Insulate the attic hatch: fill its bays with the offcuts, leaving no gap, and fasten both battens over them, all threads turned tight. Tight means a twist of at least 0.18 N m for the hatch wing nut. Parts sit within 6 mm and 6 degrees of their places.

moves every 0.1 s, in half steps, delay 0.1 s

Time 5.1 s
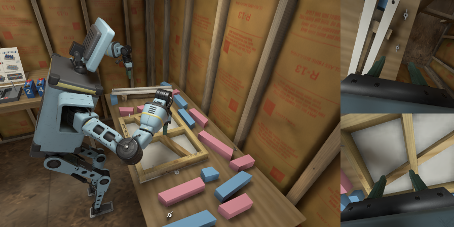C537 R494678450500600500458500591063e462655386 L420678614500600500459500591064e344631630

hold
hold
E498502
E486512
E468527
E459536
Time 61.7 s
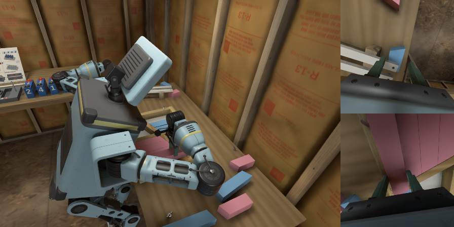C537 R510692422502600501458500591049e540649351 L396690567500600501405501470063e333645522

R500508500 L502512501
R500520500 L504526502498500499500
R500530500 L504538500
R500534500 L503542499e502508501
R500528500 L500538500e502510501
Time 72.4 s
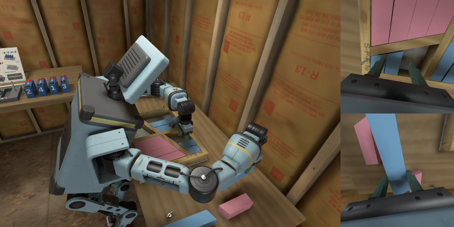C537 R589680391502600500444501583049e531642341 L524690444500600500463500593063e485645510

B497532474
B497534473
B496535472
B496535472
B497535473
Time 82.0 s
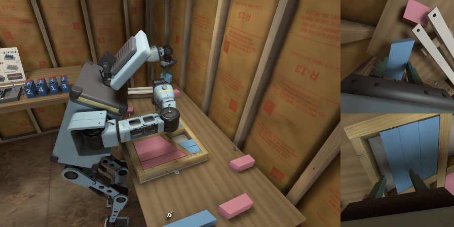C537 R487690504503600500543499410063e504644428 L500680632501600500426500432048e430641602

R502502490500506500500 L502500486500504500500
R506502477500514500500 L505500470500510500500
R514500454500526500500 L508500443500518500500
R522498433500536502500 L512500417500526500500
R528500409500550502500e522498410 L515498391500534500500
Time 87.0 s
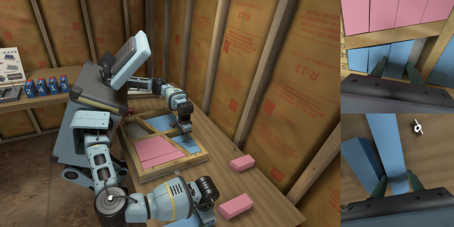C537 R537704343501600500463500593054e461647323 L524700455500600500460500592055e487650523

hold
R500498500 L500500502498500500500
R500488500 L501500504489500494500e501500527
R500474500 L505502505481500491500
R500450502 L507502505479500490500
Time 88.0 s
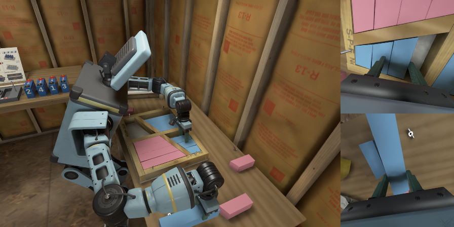C537 R536683342502600500463501593049e462645323 L527701454507598484461518590063e487653532

R502484500
hold
L499498504
L496496510504500503500
L496490510508500503500
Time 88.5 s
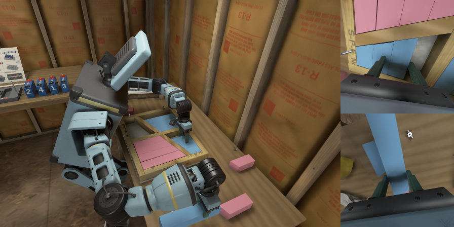C537 R536680342502600500463501593049e463644323 L527701454507598484461518590063e487653531

L497480506510500504500
L497466504513500506500
L497458504517500509500
L497462504515500507500
L497474504511500504500
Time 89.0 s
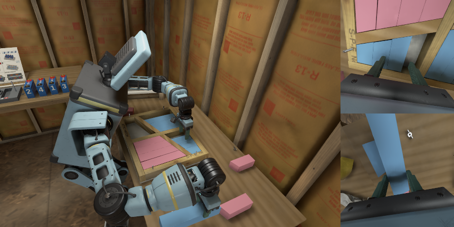C537 R536680342502600500463501593049e463644323 L526693455502600496460504592063e488648526

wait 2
L500500500
hold
B500500501
B502500510
B506500527
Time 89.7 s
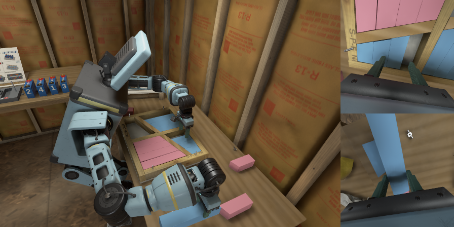C537 R537680343502600500462501593049e463644324 L526690456500600499460501592063e488645523

B510501545
B512501556
B512502559
B511502554
B509501542
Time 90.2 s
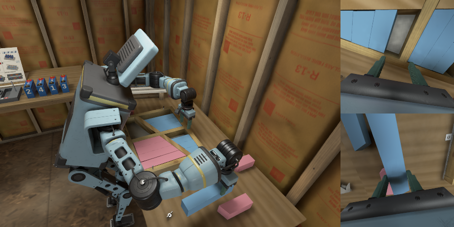C537 R559680368501600500448501585049e489644337 L529691478501600500445501584063e480645538

B505500525
hold
hold
hold
hold
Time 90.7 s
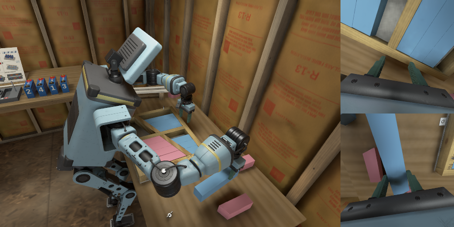C537 R568680382502600500441501581049e501644346 L529690490501600499439501579063e476645546

hold
hold
hold
R491500509500494500500 L499500506
R483500523500486500500 L499500517
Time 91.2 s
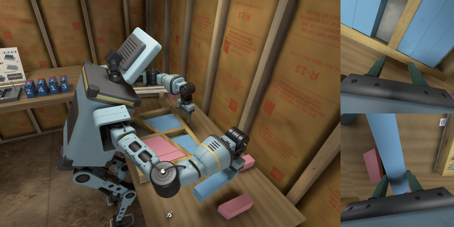C537 R568680382502600500441501581049e501644346 L529690490501600500439501579063e476645546

R470500543500472500500 L496500533
R454498563500458500500 L495500546
R439498582500446500500 L494500563
R428500597500438500500 L494500578500502500500
R422500605499432502500 L493500589
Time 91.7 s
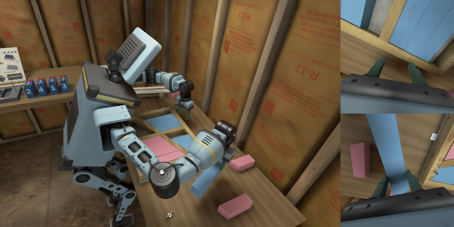C537 R557680396502600500419502559049e500644345 L528690500501600500439501579063e473646554

R421500607499430502500e526496525 L491500593e470498563
R421500607502430501500 L491502593e466496561
R421500607502430501500 L491500593
R420500606499430502500 L491500593500502500500
R421500607499430502500 L493500593
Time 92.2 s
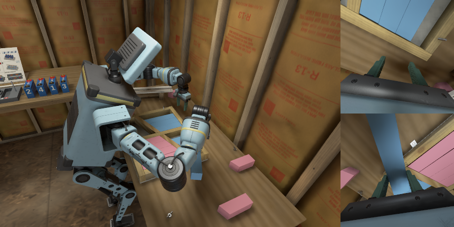C537 R538680421502600500400502504049e508644353 L527690522501600500439501579063e464646571

R421500607501432503500e557494583 L493502593
R421500607502432501500 L491500593
R422498605500430500500 L491498593
R420500605500430500500 L491500593501502503500e468496532
R421500607500432500500 L493500593e470494528
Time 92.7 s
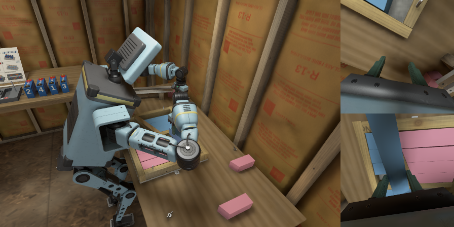C537 R514681452502600500423502437049e523644377 L524690550501600499440501580063e454647583

R421500607502432501500e528480633 L492500591e468494527
R422498605501430503500e513466633 L491500593
R422498605500432500500e502476637 L491500593
R421500607500432500500e492492641 L491500593501502498500
R422502605502432501500e479500635 L491502593
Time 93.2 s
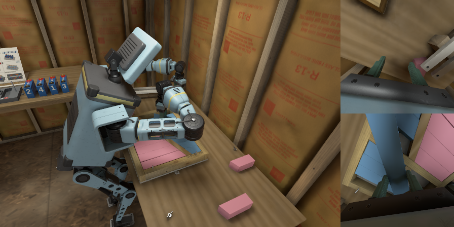C537 R492680480502600500477500403049e530639414 L523690575500600499441501581063e447645590

R425500600502434501500e469498624 L493498589
R431500592500440500500e460496614 L495498581500500500500
R445510574500452500500 L493502569
R461520553502466501500 L495498555
R481528529502480501500 L497500536
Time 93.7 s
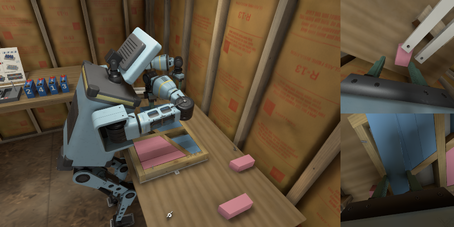C537 R473681505503600499534499406049e521638446 L521690598501600499441501581063e444645592

R495528511 L500498520
R499518502 L500500509
hold
hold
R501508498
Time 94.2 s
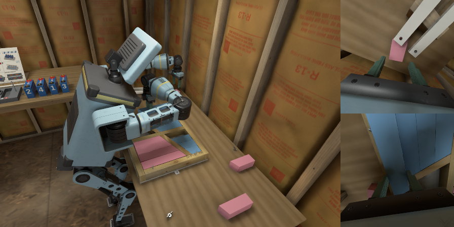C537 R470687509502600500542499409049e519642450 L520690604501600499441501581063e444644592

R501516498503500499500
R501518498
R501518498
R500516500
R500512500
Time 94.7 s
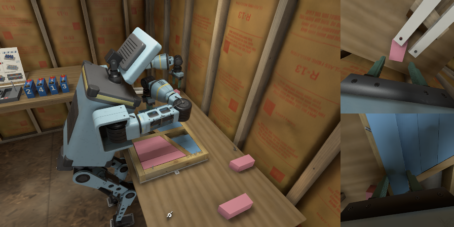C537 R471691509502600501543500410049e520644450 L520690603501600499441501581063e444644592

hold
hold
hold
R502510501 L501512498
R502520501 L499526497
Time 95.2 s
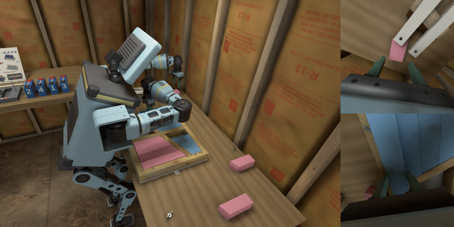C537 R471692509502600501543500409049e520645449 L520691603501600499441501581063e444644592

R500528500 L499538497500498500500
R500530500 L501540498
R500526500 L501538498
R500520500 L500532500
R500510500 L500526500
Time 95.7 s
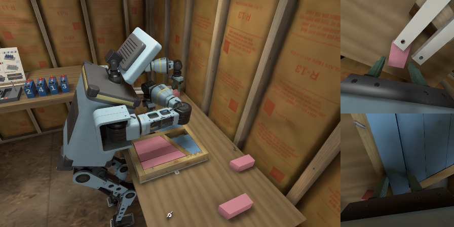C537 R471699509502600501542500409049e520649449 L520699603501600499441501580063e443649592

L500522500
R500502500 L500514500
hold
hold
R500502500498500499514 L500500500500500500483
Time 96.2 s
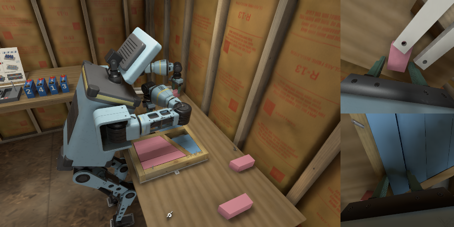C537 R471700509502600502543501409049e520650449 L520704603501600499441501580063e443651592

hold
R499502502500500500500
hold
R499498502 L504496502
R499490502 L507492503
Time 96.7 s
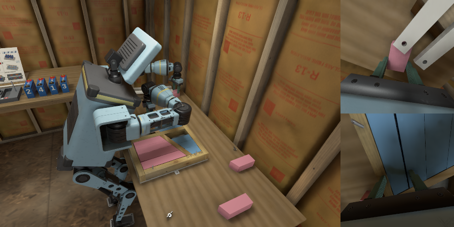C537 R471700509502600501543500410062e520650449 L520704603501600499441501580049e443651592

R499474502 L516492507
R500460500 L529496513
R500460500e499470502 L534494513
R500470500 L530490511
R500482500 L518472508
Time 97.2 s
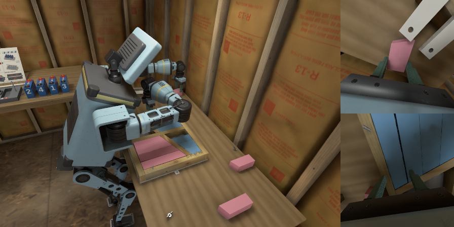C537 R471692509503600501542500409063e520645450 L527702605501600499441501580049e451650587

L506448505
L501428503
L500420500
L501428498
L500450500
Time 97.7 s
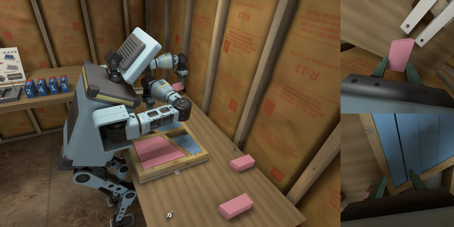C537 R471691509503600501542500409063e520644450 L528686606501600499441501581049e455642583

L500474500
R500500500 L500490500
hold
hold
B499500501
B492497509
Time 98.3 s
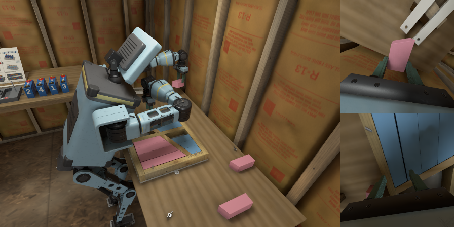C537 R471691509502600501543500409063e520644450 L528681606501600499441501581049e456638581

B479492523
B464487538
B453483549
B449481554
B450481553
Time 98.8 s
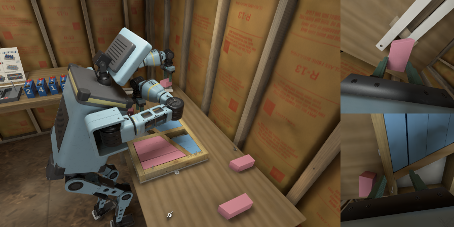C537 R451691504502600501553500415063e510644451 L496681608501600499431501573049e433638575

B457484546
B468488535
B483494520
hold
hold
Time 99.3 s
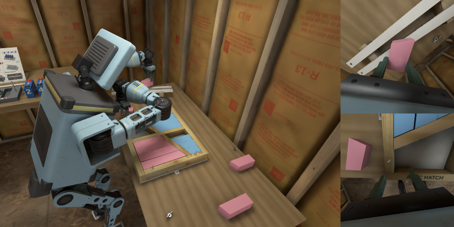C537 R432690495503600502564500423063e495643451 L463680604501600500422501563049e400638562

hold
hold
hold
hold
hold
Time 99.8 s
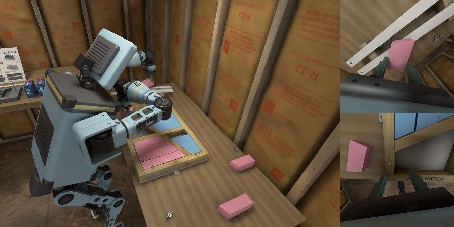C537 R433690497502600502564500423063e495644451 L464680605501600500422501563049e401638563

R509500495500508500500 L500500497500504500500
R518500487500520500500 L497500490500508500500
R538500474500536500500 L495500481500516500500
R556500463500554500500 L494500472500524500500
R573500451500572500500 L493498464500534500500
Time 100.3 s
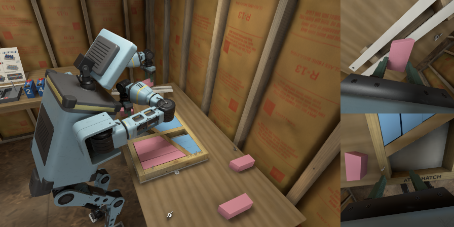C537 R437691494502600502552500414063e499644447 L464681603501600500427501568049e398639565

R585500442500584500500 L491500454500542500500
R590500436500590500500e554496400 L488500444500550500500
R588500435500592500500e547494394 L488500439499556502500
R587500433500592500500e538496392 L486500435499558502500
R585500432499592502500 L486500435498560499500
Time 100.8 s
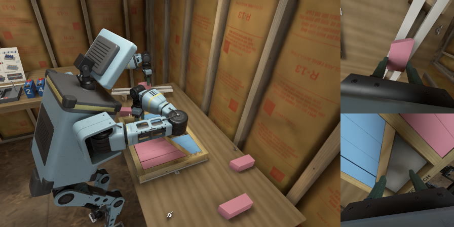C537 R462690477503600502468502405063e513644423 L460680588501600500466500594049e387642570

R582500430497592500500 L486504435497560500500
R577498429498592499500 L486496435499560502500e479498507
R574500426500592500500 L486500435500560500500
R573500425500594500500 L486500435500560500500
R568500424500594500500e487496392 L486500435499558502500
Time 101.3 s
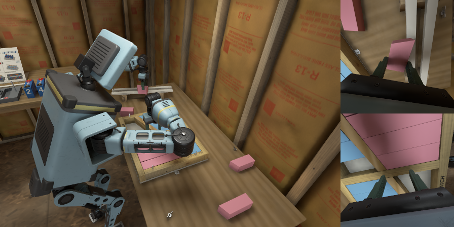C537 R483690457502600501407502464063e518644392 L456681570501600500522500597049e381644572

R566500424500592500500e480494394 L486500435499558502500
R564500420500592500500e472498398 L486500435499560502500
R561500418497592500500e468500400 L486500435499560502500
R558500418498592499500e461496405 L486498435498560499500
R556500417500592500500 L486500435498560499500e504488498
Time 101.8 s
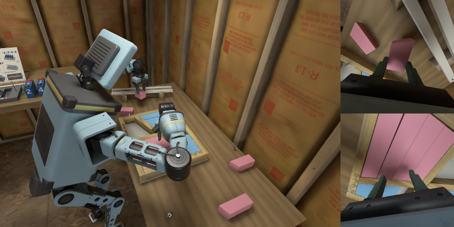C537 R501690436501600500413501549063e512644362 L452681552500600500571500570049e379645573

R553498414500592500500 L486500435500560500500e504478498
R550500412500592500500 L486502435500560500500e511486496
R547500412500592500500 L486500435499558502500e514496496
R546500411500592500500 L487500436499558502500
R542500408498592499500 L487500436500560500500
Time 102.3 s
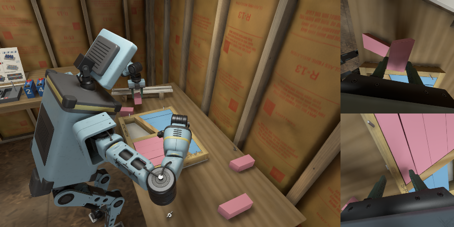C537 R514690413500600501481499598063e498644339 L448681535500600500598500521049e381642572

R539500406498592499500 L487500433500560500500
R537500406500592500500 L486500435500560500500
R535500405500592500500 L486500435499560502500
R530500401500592500500e445502463 L486500435499560502500e531496487
R529500400500592500500e447504468 L486500435500560500500e532490485
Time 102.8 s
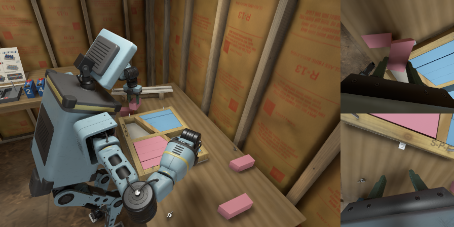C537 R525690388501600501564499577063e482643325 L444681517500600500593500464049e388643569

R524500399500590500500e450502473 L486500435500558500500e531474484
R523500398497590500500e453500475 L486500435500558500500e531474484
R520500395497592500500e453498478 L488498439498556499500
R517502396498592499500e458500482 L488502444499552502500
R514500393500592500500e461502484 L489504453499542502500
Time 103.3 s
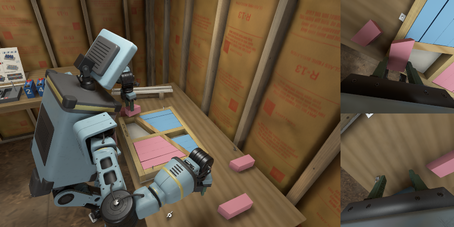C537 R531691363500600501599500510063e468644318 L441681501501600500565500424049e397639565

R512498392500592500500e469498488 L492506463500534500500
R508502391498592499500e472498490 L494520475500524500500
R508500394498588499500e478498493 L498528486498514499500
R505500407500576500500e488500496 L498526493
R504498424500562500500 L500516497
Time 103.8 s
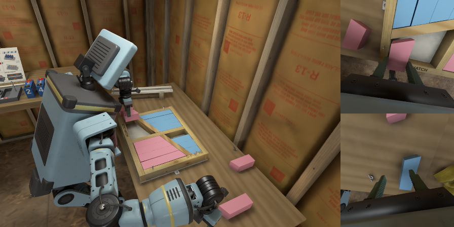C537 R535691334501600501572500431063e459644314 L438685492500600500540500409049e404641561

R503500448497544500500 L500510500
R502500468497526500500
R501500486498512499500
hold
hold
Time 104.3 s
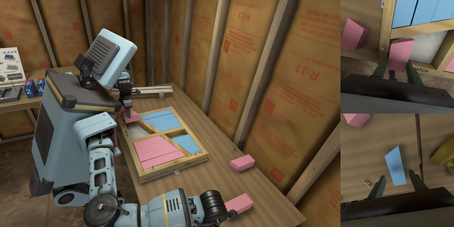C537 R536691321501600501542500409063e458643314 L438687492501600500540499408049e404643561

hold
R500516503 L500506500502500501500
R499534504 L502514501
R499548504 L503520500
R499554504 L500524500
R499546504 L500530500
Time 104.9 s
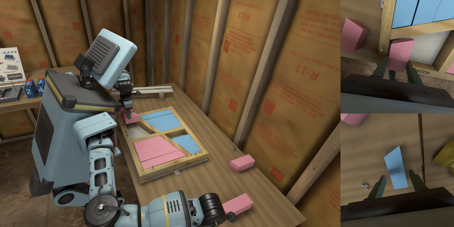C537 R536696322501600501542500409063e458644314 L439689492500600500540500408049e404644561

R499532502e500510500 L499534502
R500516500 L496534505
L494530508
L494522508
L495514506
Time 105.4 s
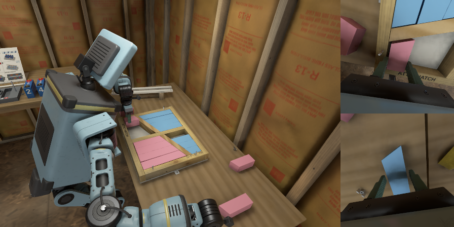C537 R536705322501600501542501409063e458645314 L438697493500600500540500409049e403649561

L498508503
hold
R500500500500500500484 L500500500500502500515
hold
hold
